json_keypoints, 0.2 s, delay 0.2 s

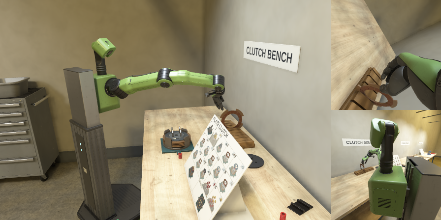R 477 -641 184, 35 -20 -92, 56 83 3, 13, tips 15 33 125, 24 61 125, 6 61 126, -10 41 66. Base. Camera -699 -1441 646, 63 71 -32, 73 -68 -5
{"arm": {"points": [435.8, -617.4, 294.2, 468.0, -655.0, 183.6, 486.5, -627.5, 184.6], "thumb": [14.9, 32.6, 124.7], "index": [23.8, 60.6, 125.4], "middle": [6.3, 61.0, 125.8], "ring": [-10.0, 40.6, 66.2]}, "base": [0.0, 0.0, 0.000]}

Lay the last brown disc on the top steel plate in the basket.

{"arm": {"points": [441.2, -616.7, 272.2, 477.6, -660.3, 165.2, 496.7, -632.7, 165.7], "thumb": [14.5, 32.0, 124.7], "ring": [-9.9, 40.7, 65.8]}}
